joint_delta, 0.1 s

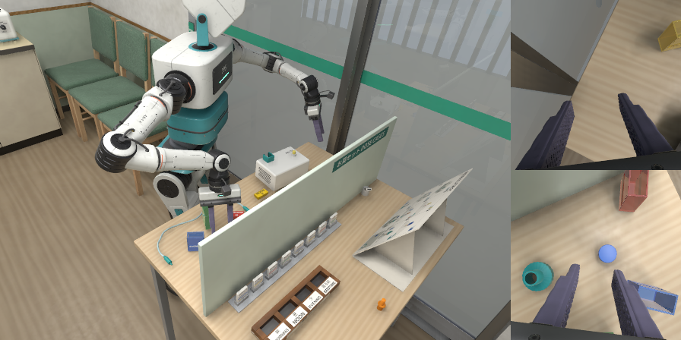R joints 69 91 -100 136 -128 75 116, 291 -420 85, 13 -25 -96, -89 -46 -1, 44. L joints 53 52 -61 105 -127 81 51, 527 271 110, 35 2 -94, 6 -100 0, 60. Torso joints 391. Base. Camera 568 -1156 972, -18 77 -62, 96 27 5

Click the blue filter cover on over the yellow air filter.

R496525503484517488499500 L500500500500500500500500 B500500500
